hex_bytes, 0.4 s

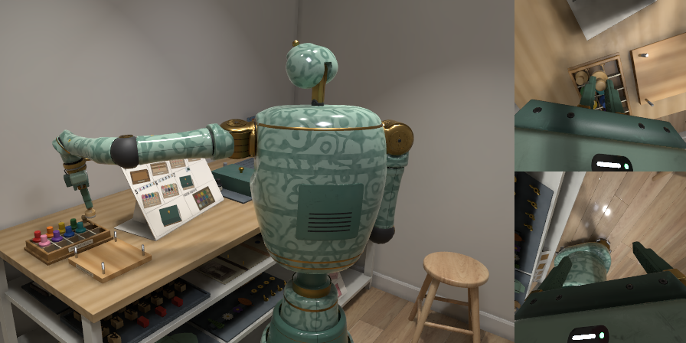R 369 882 1676, 0 100 0, 99 0 10, 110. L -546 608 1423, 19 98 6, 36 -1 -93, 17. Base. Camera 1573, 1 32 95, 100 -2 0

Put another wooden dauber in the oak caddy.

8008008008008008000007F87D983080C8047E0FFE800800800
